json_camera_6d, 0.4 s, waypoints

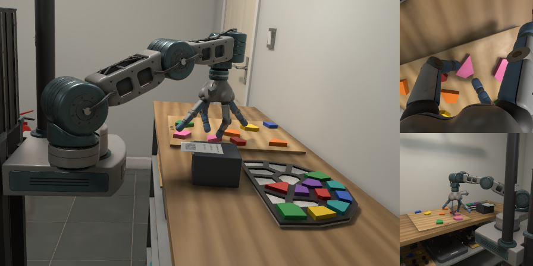R 42 -9 1243, -8 96 26, -54 -26 80, 43, tips 0 -31 158, 124 0 138, 0 31 157, -124 0 139. Base. Camera 359, 9 -96 -26
{"arm": {"position": [0.042, -0.009, 1.243], "rotation": [-0.835, 0.071, -0.545, -0.543, -0.260, 0.798], "gripper": 0.043, "thumb": [0.000, -0.031, 0.158], "index": [0.124, 0.000, 0.138], "middle": [0.000, 0.031, 0.157], "ring": [-0.124, 0.000, 0.139]}, "base": [0.000, 0.000, 0.000]}

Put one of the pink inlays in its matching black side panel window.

{"arm": {"position": [0.041, 0.003, 1.246], "rotation": [-0.838, 0.071, -0.541, -0.539, -0.262, 0.800], "gripper": 0.043, "thumb": [0.000, -0.031, 0.157], "index": [0.124, 0.000, 0.138], "middle": [0.000, 0.031, 0.157], "ring": [-0.124, 0.000, 0.138]}, "base": [0.000, 0.000, 0.000]}
